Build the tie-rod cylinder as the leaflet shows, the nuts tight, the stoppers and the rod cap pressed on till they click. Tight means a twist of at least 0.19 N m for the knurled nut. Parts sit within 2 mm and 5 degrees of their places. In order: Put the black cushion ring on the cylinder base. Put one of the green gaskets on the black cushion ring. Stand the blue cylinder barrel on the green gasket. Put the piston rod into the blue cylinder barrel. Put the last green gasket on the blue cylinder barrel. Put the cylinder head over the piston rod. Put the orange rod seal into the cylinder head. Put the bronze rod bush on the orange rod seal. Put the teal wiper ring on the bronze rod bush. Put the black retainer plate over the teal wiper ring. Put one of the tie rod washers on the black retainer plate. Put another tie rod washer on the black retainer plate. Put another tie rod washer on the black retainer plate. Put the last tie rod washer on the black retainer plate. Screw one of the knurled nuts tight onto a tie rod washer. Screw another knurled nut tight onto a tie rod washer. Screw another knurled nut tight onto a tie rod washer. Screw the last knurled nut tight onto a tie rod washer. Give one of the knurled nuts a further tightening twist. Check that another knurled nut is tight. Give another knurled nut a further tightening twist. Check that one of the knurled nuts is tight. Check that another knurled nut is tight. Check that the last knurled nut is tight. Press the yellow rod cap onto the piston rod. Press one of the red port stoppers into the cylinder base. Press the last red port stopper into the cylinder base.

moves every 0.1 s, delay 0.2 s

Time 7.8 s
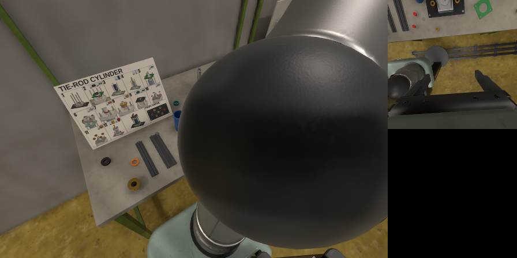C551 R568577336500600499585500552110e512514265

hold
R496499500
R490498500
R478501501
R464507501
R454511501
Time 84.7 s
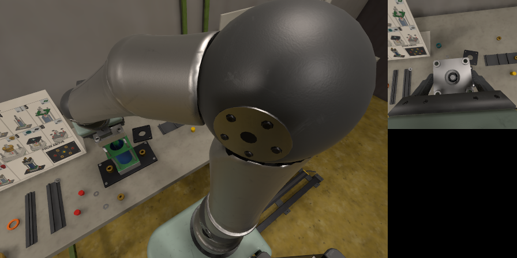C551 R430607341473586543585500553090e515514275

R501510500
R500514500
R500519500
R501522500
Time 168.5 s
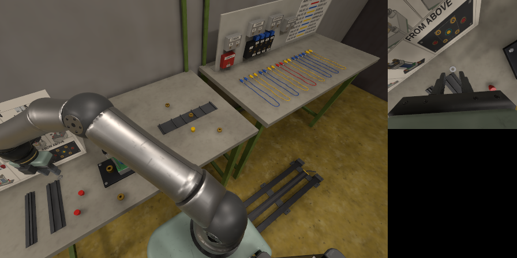C551 R363655324500600500600500503032e446563315

R501518500
R500520500e496510505
R500516500
R500509500
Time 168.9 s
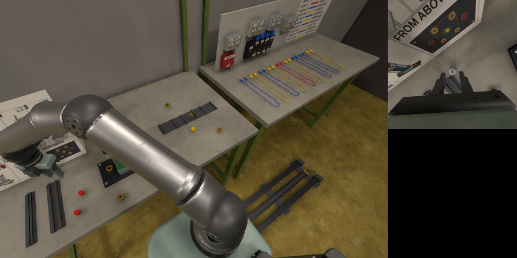C551 R363661324500600500600500503032e446564316

R500505500
R500503501
R500502500
R500501500
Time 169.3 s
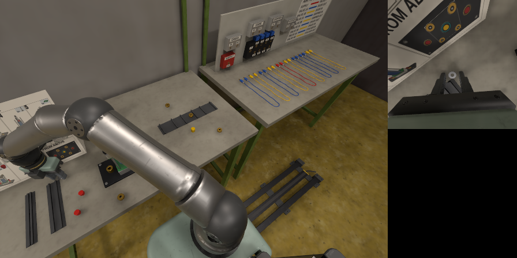C551 R363665324500600500600500503032e445567317

R500501500
R500501500500500500484
hold
hold
hold
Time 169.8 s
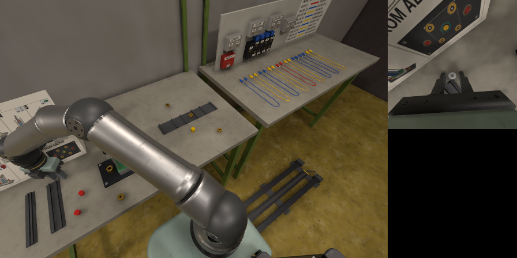C551 R363665324500600500600500503031e444567317

hold
R500497500500500500497
R500492500
R500483500
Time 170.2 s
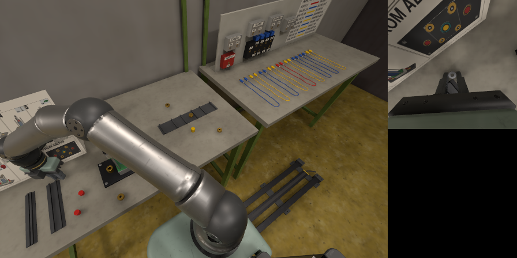C551 R363665324500600500600500503019e444568317

R500478500
R500480500
R500486500
R500493500
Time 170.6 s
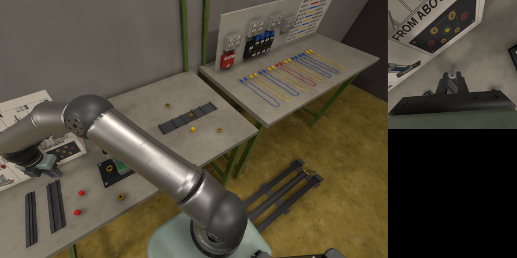C551 R363659324500600500600500503019e446564316

R500497500500500500497
R500500500500499500497
R500500500500500500497
R500500500500500500497
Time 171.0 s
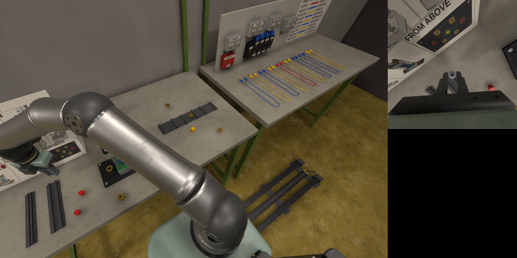C551 R363655324500600500600500503019e447562316

R500500500500500500497
R500500500500500500497
R500500500500500500497
R500500500500500500497
R500499500500500500497
R502494500500500500497
R507487501500499500497
R517477502500496500500
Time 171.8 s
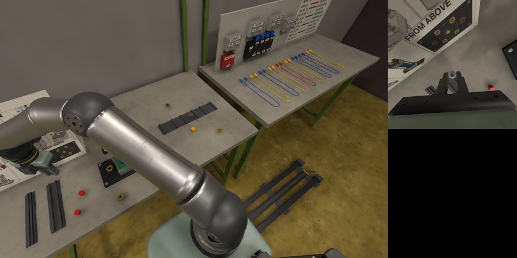C551 R363655324500600500600500504019e447562316

R526469502500494500500
R533464501500492500500
R537463502500490499500e537465503
R540464503500489499500e539467502
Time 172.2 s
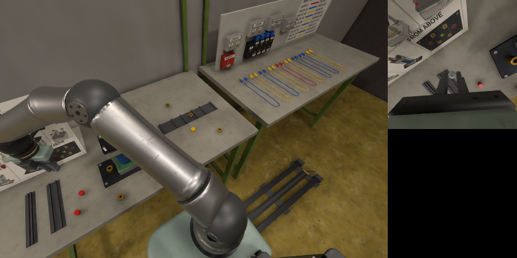C551 R370645324499600500600501509019e454553316

R542465503500489499500
R542466502500489499500
R542467503499489499497
R544469504499489499497
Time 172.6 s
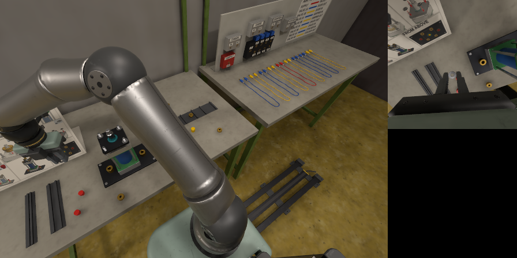C551 R387629325499600501597500525019e471537315

R545470503500489499497
R546472503500489499497
R547476503499490499497
R544486503499491500497
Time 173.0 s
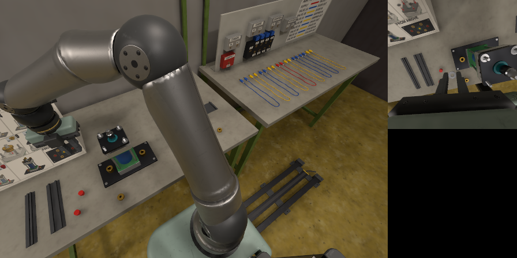C551 R406615326500600501591500541019e489525309

R538496502500493500497
R524506502
R510511501500499499497
R502508501500499499497
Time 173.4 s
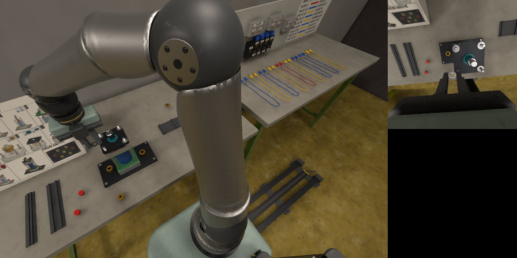C551 R425609327499600501585500552019e504517296

R501503500500500500497
R500500500500500500497
R500500500500500500497
R500500500500500500497
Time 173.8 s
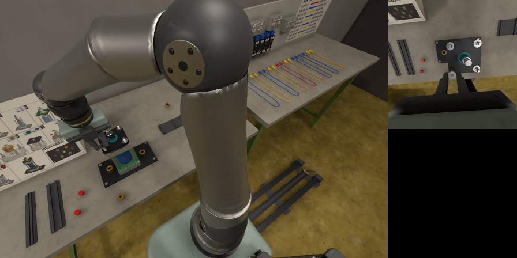C551 R428612328500600501584500553019e505517296

R500500500500500500497
R500500500500500500497
R500500500500500500497
R500500500500500500497
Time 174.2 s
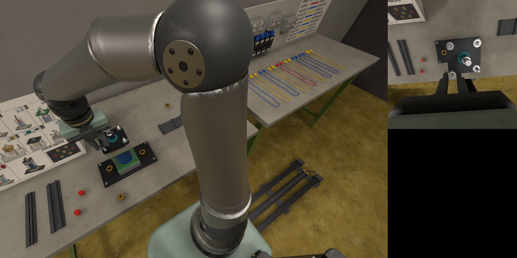C551 R428612328500600501584500554019e505517296

R500500500500500500497
hold
R500500500500500500497
R499502501500500500497
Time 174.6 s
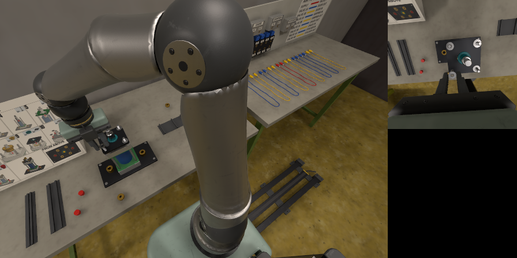C551 R428612328500600501584500554019e505517296

R500503501
R500505500
R500506500500500500497
R500509500500500500497
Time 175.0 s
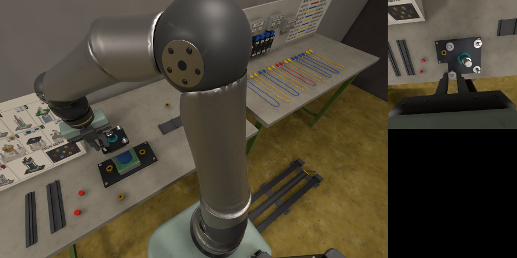C551 R428613328500600501584500554019e504517296

R500510500500500500497
R500508500500500500497
R500506500500500500497
R500505500500500500497e500502506
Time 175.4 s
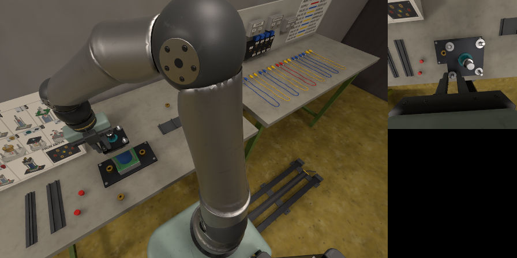C551 R427617328500600500584500554019e503518298

R500504500500500500497
hold
R500502500500500500497
hold
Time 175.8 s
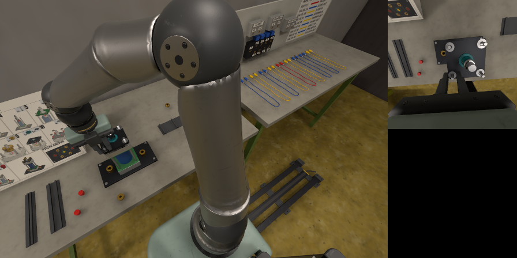C551 R427618328500600500584500553019e503518300

hold
R500502500500500500515
R500502500500500500508
hold
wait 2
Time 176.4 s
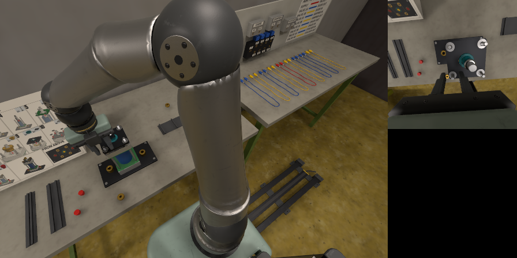C551 R427618328500600500585500553027e503518300

hold
R500495500
R500487499500498500500
R501476493500491500500
R503470486500483500512
R505476475500476500500
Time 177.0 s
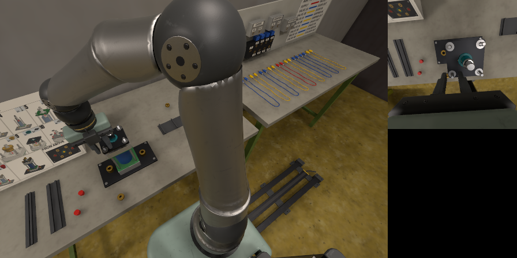C551 R428616328500600500584500554027e504518298

R506490467500471500500
R506509466500469500500
R506525470500469500500
R504535477500469500500
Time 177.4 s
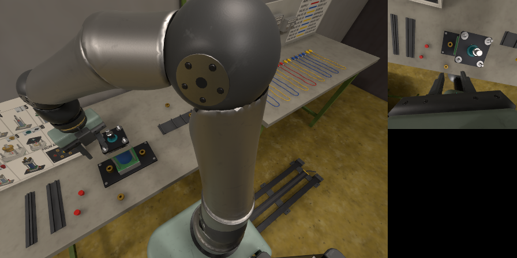C551 R429606317500600501561500580039e508515287

R504539482500468499500
R503542486499468499500
R502543490499469500500
R501543493500468501500e483511537
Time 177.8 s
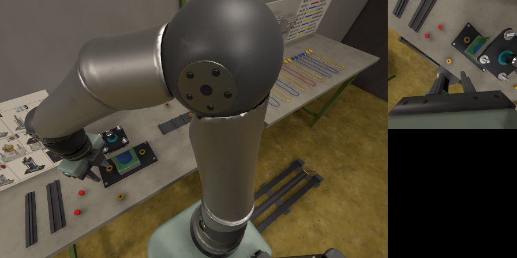C551 R431620307500600501516499599039e507515288

R501543495500469500500
R501542497500472500500
R500539498500476500500
R500528499500486500500
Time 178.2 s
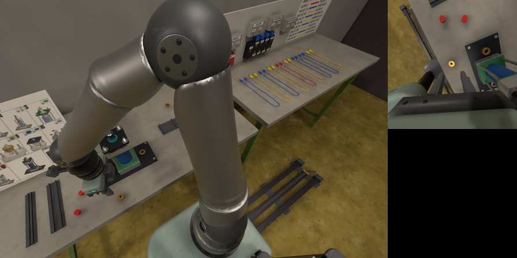C551 R432640303500600500469500595039e499520304

R500518500500494501500
R501509500
hold
hold
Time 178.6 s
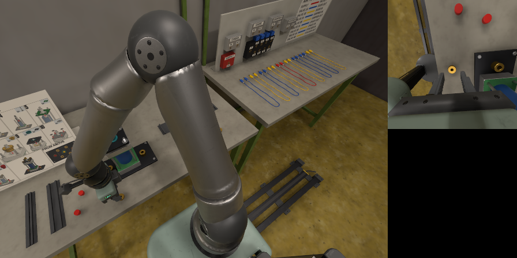C551 R432653302500600500447500585039e491526313

hold
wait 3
R500506500
R500512499
R500518499
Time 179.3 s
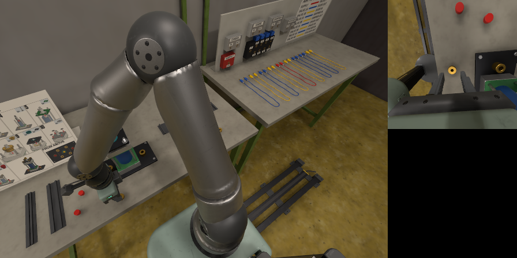C551 R432653303500600500447500585039e491526313

R500520500
R500516500
R500510500
R500505500
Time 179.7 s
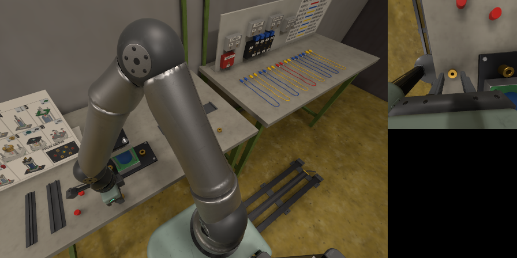C551 R432661302500600500447500585039e485529315

R500503500
hold
hold
R500500500500500500461
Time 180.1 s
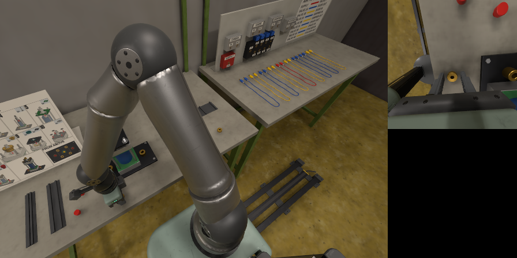C551 R432664302500600500447500585039e483531316

hold
hold
hold
R500499500
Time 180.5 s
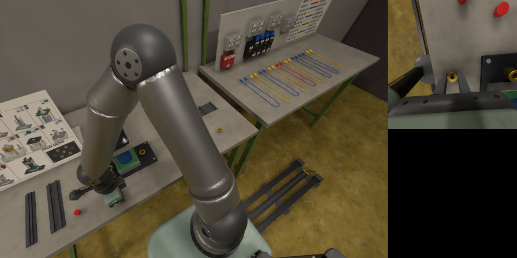C551 R432664302500600500447500585023e483531316

R500496500
R500491500
R500484500
R500479500
R500480500
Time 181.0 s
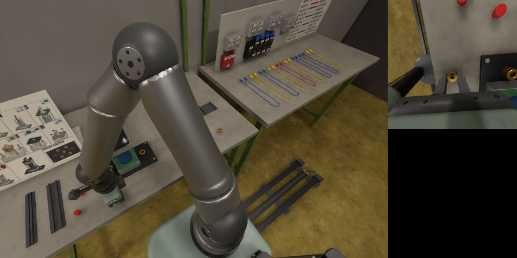C551 R432662302500600500447500585023e484530315

R500486500
R500493500
hold
hold
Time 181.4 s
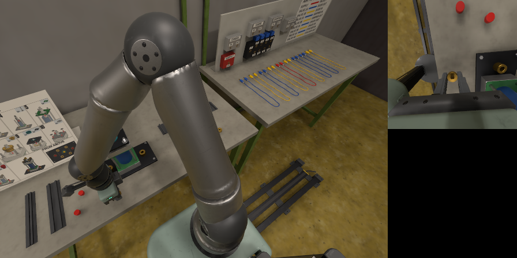C551 R432654302500600500447500585023e490526312

hold
B500496500
B500484500
B500468500
R501499501500500500500 B500457500
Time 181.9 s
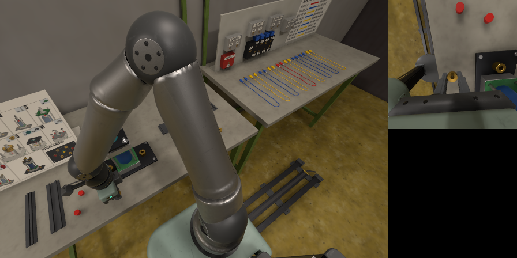C551 R432653302500600500447500585023e491526312

B501455500
B501462500
B500477500
hold
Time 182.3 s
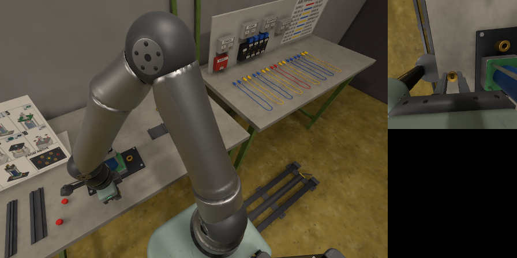C551 R432653302500600500447500585023e490526312

hold
hold
R501500500
hold
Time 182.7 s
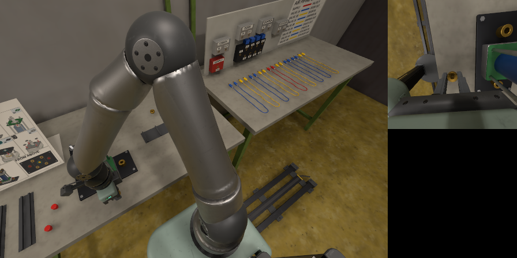C551 R432653302500600500447500585023e491526312

hold
R500494500
R500486500
R501477502500499500500
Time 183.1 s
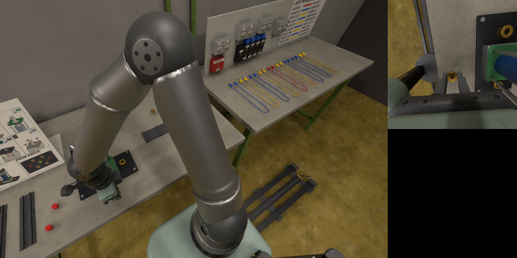C551 R432653302500600500447500585023e491526312

R503471505500497500500
R509467513500488500500
R514466522500478500500
R514468528500473499500
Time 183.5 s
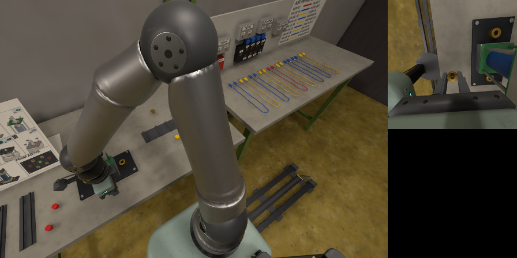C551 R433642304500600500443500582023e498522308

R512470530500470499500e527495496
R508470532500469500500
R505470533500469500500
R498470532500469499500
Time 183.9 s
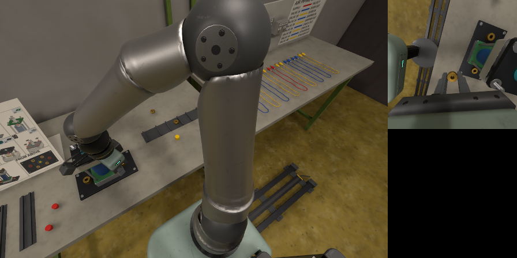C551 R439628316500600500414500551023e511518303

R491470532500469500500
R482472529500469500500
R475475525500469500500
R467481520500469500500
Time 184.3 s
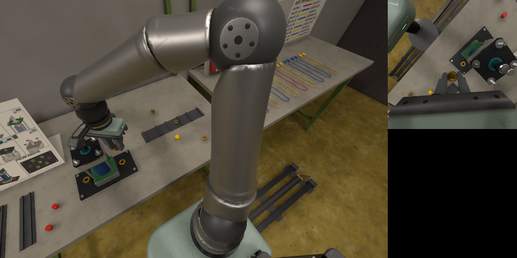C551 R437614330500600500400500507023e518520310

R462487515500470500500
R460496510501473500500
R463504505501478500500
R476510502500487501500
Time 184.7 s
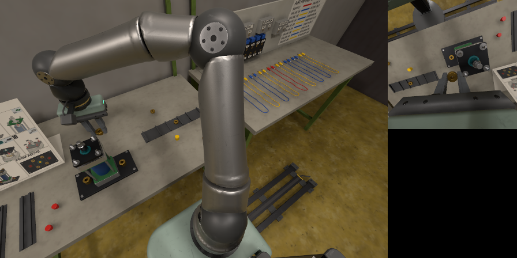C551 R422607338500600499408500461023e512529327

R489511501500495501500
R497506500
hold
hold
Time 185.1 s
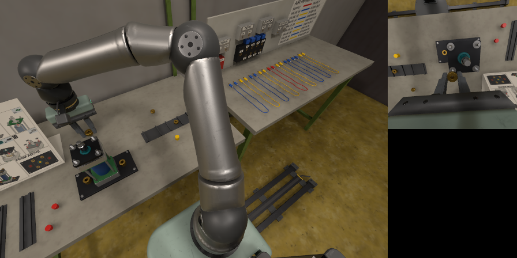C551 R413611340500600500416500446023e503536334

R501500500
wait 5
R500502500
R499504500
R499507500
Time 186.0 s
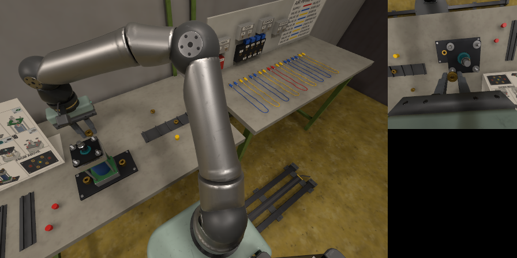C551 R414611340500600500416500446023e503536334

R500508500
R500507500
R500507500
R500506500
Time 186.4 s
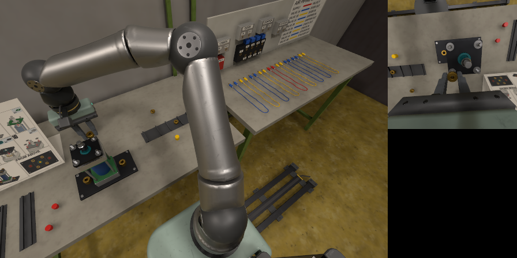C551 R413614340500600500416500446023e502537335

R500504500
hold
hold
R500502500500524500500
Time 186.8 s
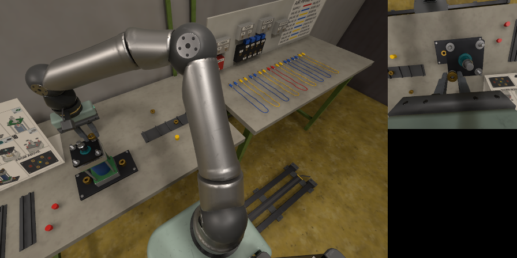C551 R413616340500600500416500446023e502538336

R500502500500548500500
R500502501500556500500e495487481
R500502501500557500500
R500502501500557500500
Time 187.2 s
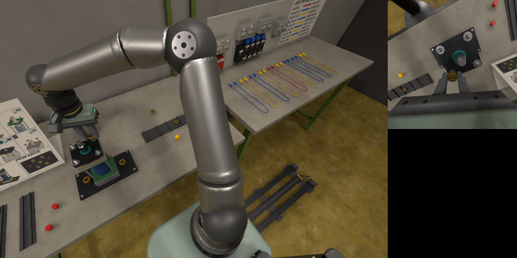C551 R413616340500600500401500489023e501534332

R500501501500557500500
R501501501500557500500
R501501501500557500500
R501501501500557499500e494494486
